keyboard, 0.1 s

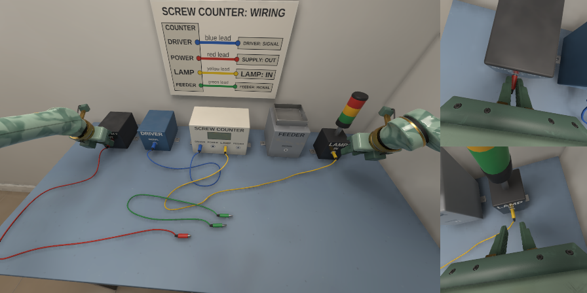R 431 441 404, 3 87 49, 100 1 -7, 26. L -444 504 508, 3 89 46, 100 1 -8, 10. Base. Head 4 46. Camera 559, 0 72 70, 100 0 0

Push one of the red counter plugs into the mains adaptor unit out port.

L> x10
